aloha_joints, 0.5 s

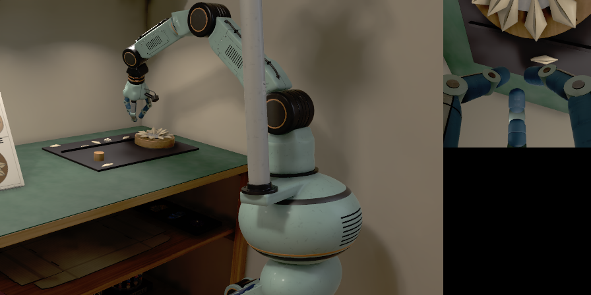R joints 1 38 72 -22 46 -53, 649 -81 99, 26 -28 -92, 43 89 -15, 18, tips 0 -17 147, 14 8 146, -15 8 146. Torso joints 188. Base. Camera -804 1252 518, 60 -76 -25, -77 -63 9
[0.016, 0.659, 1.256, -0.391, 0.805, -0.920, 0.12, 0.000, -0.017, 0.147, 0.014, 0.008, 0.146, -0.015, 0.008, 0.146, 0.188, 0.000, 0.000, 0.000]

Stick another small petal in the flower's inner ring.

[-0.004, 0.824, 0.945, -0.325, 1.029, -1.805, 0.13, 0.000, -0.017, 0.147, 0.014, 0.008, 0.146, -0.014, 0.008, 0.146, 0.188, 0.000, 0.000, 0.000]
